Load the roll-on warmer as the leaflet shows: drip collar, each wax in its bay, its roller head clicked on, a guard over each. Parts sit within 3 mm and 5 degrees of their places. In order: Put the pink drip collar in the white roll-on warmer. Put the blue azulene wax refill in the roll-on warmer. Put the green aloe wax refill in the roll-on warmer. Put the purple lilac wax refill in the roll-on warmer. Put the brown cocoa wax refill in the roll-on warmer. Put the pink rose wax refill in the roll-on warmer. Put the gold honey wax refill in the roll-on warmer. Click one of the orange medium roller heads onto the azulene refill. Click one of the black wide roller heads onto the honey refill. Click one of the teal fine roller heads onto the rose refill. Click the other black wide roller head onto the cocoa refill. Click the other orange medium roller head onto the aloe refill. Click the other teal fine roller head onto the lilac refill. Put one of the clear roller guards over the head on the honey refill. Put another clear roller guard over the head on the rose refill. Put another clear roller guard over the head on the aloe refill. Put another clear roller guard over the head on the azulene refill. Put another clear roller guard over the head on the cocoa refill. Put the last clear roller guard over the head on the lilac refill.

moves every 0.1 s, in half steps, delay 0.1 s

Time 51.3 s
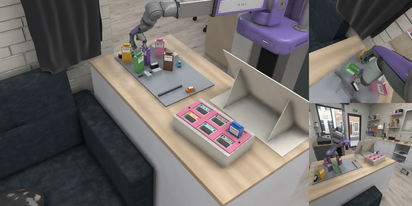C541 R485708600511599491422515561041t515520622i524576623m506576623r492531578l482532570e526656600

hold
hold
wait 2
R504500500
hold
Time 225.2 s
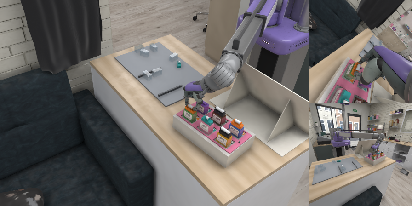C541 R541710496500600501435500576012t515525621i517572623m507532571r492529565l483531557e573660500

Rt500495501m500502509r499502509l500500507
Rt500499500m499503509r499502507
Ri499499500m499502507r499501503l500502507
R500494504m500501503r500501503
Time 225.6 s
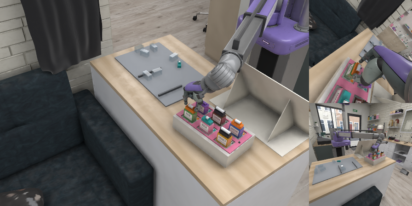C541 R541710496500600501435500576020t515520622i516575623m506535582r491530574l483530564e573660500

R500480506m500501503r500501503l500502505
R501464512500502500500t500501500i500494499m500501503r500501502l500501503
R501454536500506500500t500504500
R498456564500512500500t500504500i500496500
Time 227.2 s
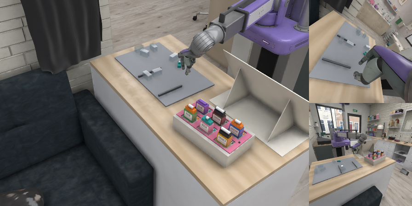C541 R539710563500600499473501596011t515526622i515568623m506536587r491531579l482532570e567660556

R498516610502520500500
R498518612502520500500
R500518608502520500500
R500518610502522500500
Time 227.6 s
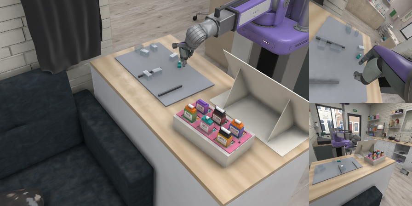C541 R539714585500600499487501599011t515526622i515568623m506536587r491531579l482532570e565664575

R498516610502522500500
R498518608500520500500
R497526600500518500500
R498534586502516500500
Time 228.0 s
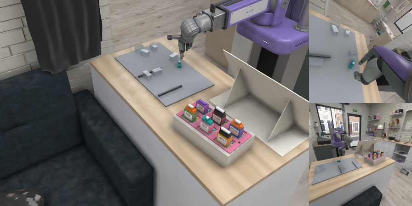C541 R538719607500600499501501600011t515526622i515568623m506536587r491531579l482532570e562667593

R498538556502510500500
R500534526
R501522508
hold
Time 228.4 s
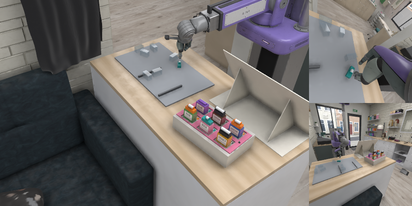C541 R538725614500600500506500600011t515526622i515568623m506536587r491531579l482532570e562672599

R500500500
hold
R500498500500502500500
hold
hold
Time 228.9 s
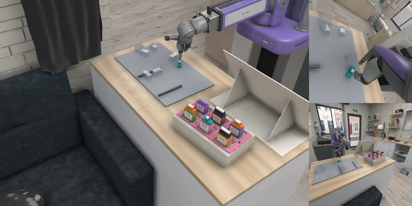C541 R538725614500600500506500600011t515526622i515568623m506536587r491531579l482532570e561673599

R500510502
R500522500
R498534500
R498536500
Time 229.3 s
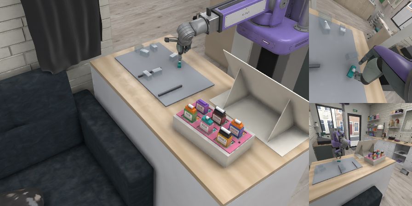C541 R538729614500600500507500600011t515526622i515568623m506536587r491531579l482532570e561675599

R500534502
R500526502
R502514502
hold
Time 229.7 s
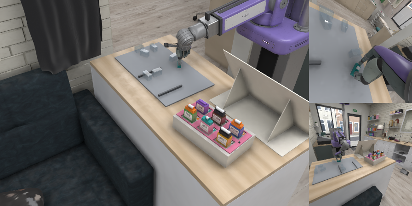C541 R538735614500600500507500600011t515526622i515568623m506536587r491531579l482532570e561681599

R500498500
Rt500504500i500499500
Rt500505500i500498500
Rt500505500i500498500
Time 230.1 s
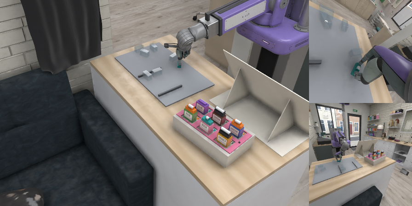C541 R538735614500600500507500600007t515529622i515567623m506536587r491531579l482532570e561681599

Rt500504500i500497500
Rt500504500i501497499
Rt500504500i501496499
Rt499504500i500499500
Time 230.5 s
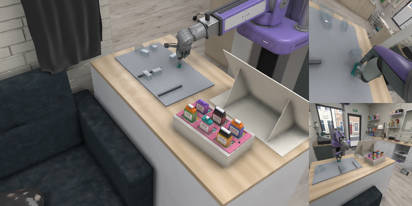C541 R538735614500600500507500600001t515534622i516563622m506536587r491531579l482532570e561681599

Rt499499500i499506501
Rt501504498i500501500m500499498r500500498l501500499
Rt501511496i501491498m500498496r500499496l501500497
Rt502514495i502486497m500498496r500499496l502499496
